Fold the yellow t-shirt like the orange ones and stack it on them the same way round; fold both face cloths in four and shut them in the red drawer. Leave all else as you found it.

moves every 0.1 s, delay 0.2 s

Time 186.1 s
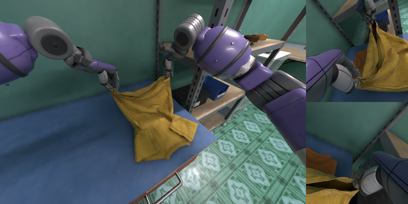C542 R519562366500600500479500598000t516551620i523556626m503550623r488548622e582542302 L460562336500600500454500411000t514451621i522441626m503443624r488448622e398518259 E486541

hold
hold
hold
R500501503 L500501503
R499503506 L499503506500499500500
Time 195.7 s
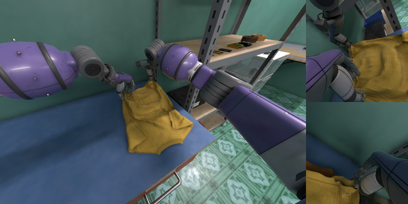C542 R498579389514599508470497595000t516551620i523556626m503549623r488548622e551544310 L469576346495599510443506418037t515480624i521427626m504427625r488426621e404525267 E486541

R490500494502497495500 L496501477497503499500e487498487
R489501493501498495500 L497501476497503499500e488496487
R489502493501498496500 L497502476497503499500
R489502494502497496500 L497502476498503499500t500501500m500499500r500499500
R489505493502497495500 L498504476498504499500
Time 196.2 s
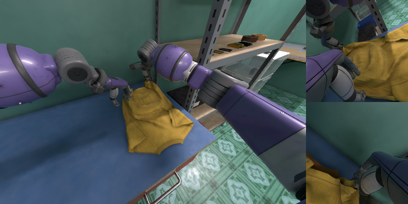C542 R492579386522597512464496593000t516551620i523557626m503549623r488548622e548544310 L467576332497600505438503422038t515480624i521426626m504427625r488426621e398524260 E486541

R489505493501497495500 L499503476497504499500
R490505494501497496500 L500503476497503499500
R490505495501497496500 L501503477498503499500i500499500
R490507495501497496500 L502503477498503499500
R491507495501497496500 L503503477498503499500
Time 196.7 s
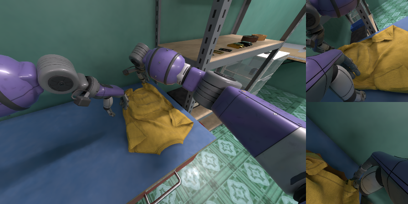C542 R487581382529594516459497591000t516551620i523557626m503549623r488548622e544545309 L467578319499600502433501425039t514480624i521426626m504426625r488425621e392525253 E486541

R492509495501497496500 L504504477499503500500e493498490
R492510495501496496500e494502500 L504504477499503500500
R493509496501496496500 L505504480
R493507498501497497500 L505503483500502500500
R495509498500498498500 L504504486
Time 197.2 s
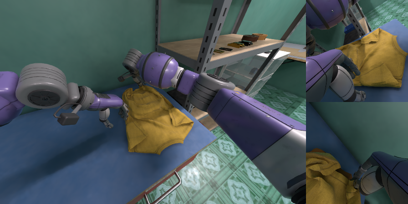C542 R483585380534592519454499589000t516551620i523557626m503549623r488548622e541545309 L468579307500600500430500429040t514480624i521425626m504426625r488425621e389524248 E486541

R497505499500499498500 L502502491500501500500
R499503499 L501502495
hold
L500500500
hold
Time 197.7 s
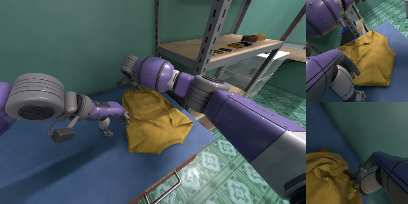C542 R481588379537591520451500587000t516551620i523557626m503549623r488548622e539547309 L470581302500600500429500430040t514480624i521425626m504426625r488425621e388526247 E486541

hold
R497500500
R494501501t504526483i496474487
R493500502t503517490i497480491m501497498r500504500
R494500503t500501500i498490496m501502501r500507500
R494499503500500501500t499482504i498504499m500512502r500514500
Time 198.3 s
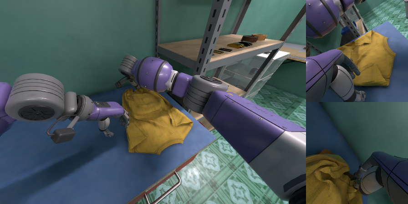C542 R479588380537591520451500587000t516551620i523557626m503549623r488550622e537546308 L470581302500600500429500430040t514480624i521425626m504426625r488425621e388525247 E486541

R494498503499500502500t498485505i498499499m500508503r500506500
R494495503498499503500t498478505i498504499m501513503r500508500
R494493503498499504500t499491502i499502500m501505501r500502500
R495490502496498506500t500492500i500508500m500507500r500507500
R497486499495496507500t501501499i500502500m500500499r500501500
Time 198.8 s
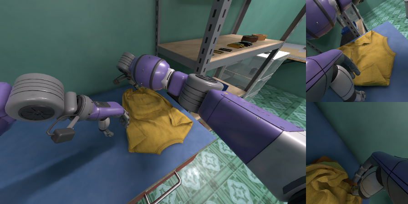C542 R476586381533593518451500587015t514531625i521561625m504562626r488561622e534545308 L470581302500600500429500430040t514480624i521425626m504426625r488425621e388525247 E486541

R502481495493494509500t500496499i500506500m500505499r500506500
R505479492492493510500t500499500i500502500m500501500r500502500
R507484492494493507500t500494500i500505500m500505500r500506500
R507491492496494504500t500497500i500502500m500502500r500503500
R510494491497493502500t500496500i500504500m500504500r500504500
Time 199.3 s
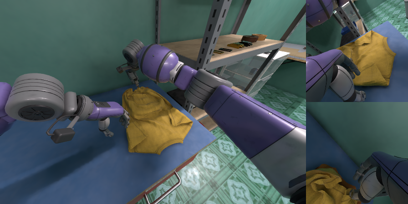C542 R477577378517598510441502581026t515526624i521568625m504567625r488568622e541543309 L470581302500600500429500430040t514480624i521425626m504426625r488425621e388526247 E486541

R513493488497490503500i500502500
R516492485496488504500t500497500i500503500m500503500r500502500
R518491482496486504500m500502500r500502500e532502499
R518491481496486504500t500498500i500502500m500502500e531501498
R518492480495486504500t500498500i500502500m500502500r500502500
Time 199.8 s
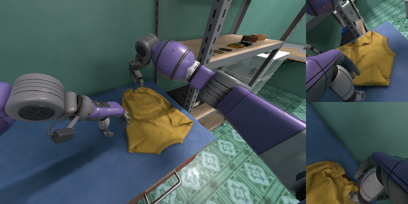C542 R484573370510599508426502567034t515522624i521572625m504572625r488572622e554545309 L470581302500600500429500430040t514480624i521425626m504426625r488425621e388526247 E486541

R517494479495486504500
R516496479495486504500t501498500i500502500m500502500r500502500
R516497479496486504500
R515499479496486503500
R514500478498485501500t500499500
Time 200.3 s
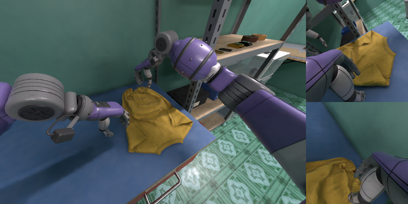C542 R493570359501600502411500545039t515520624i521574625m504574625r487575622e568547307 L470581302500600500429500430040t514480624i521425626m504426625r488425621e388526247 E486541

R513501476499485500500
R513501476499485500500
R514502476499485500500
R514502475499484500500
R513503476499485500500
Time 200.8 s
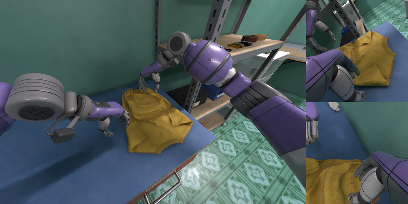C542 R499571347500600501402500521040t515519624i521574625m504574625r487575622e577550303 L470581302500600500429500430040t514480624i521425626m504426625r488425621e388525247 E486541

R514504476499485500500
R514505476500485500500e516501492
R513504478500486500500
R511505480499488499500
R508505485499491499500
